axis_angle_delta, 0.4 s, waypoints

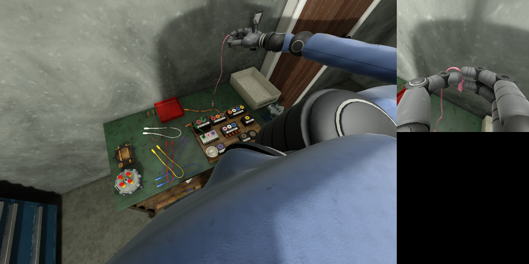R 667 -745 1308, 96 7 -27, 10 -99 9, 0, tips 0 -13 160, 15 5 160, -15 10 161. Base. Head -39 58. Camera 104 -56 1742, 41 -33 -85, -63 -77 0

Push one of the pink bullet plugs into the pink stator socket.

position: 0.1 0.9 -1.5; rotation: 0.94 -0.19 -0.28 3.5; thumb: 0.0 0.7 -0.5; index: 0.0 -0.3 -0.2; middle: 0.0 -0.7 -0.3
head: 0.1 0.0
